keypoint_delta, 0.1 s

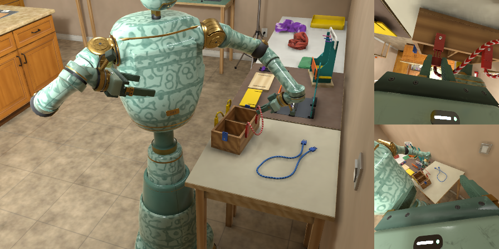R -152 500 1027, 81 37 44, 48 0 -88, 110. L 334 922 1577, -69 62 38, -48 -1 -87, 24. Base. Camera 1068, -2 53 85, 100 3 0

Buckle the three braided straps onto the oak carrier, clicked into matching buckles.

R500500500 L500505500512501520489501479 B500500500
